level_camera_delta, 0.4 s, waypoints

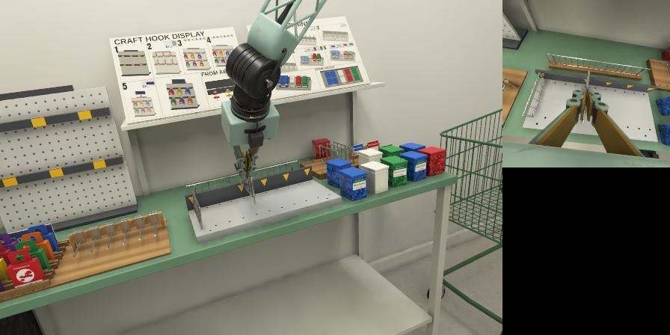R -54 287 836, -17 82 55, 95 -1 31, 2. Base. Camera 425, -4 32 95, 99 12 0

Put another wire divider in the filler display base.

R501523500499499501498 B500500500
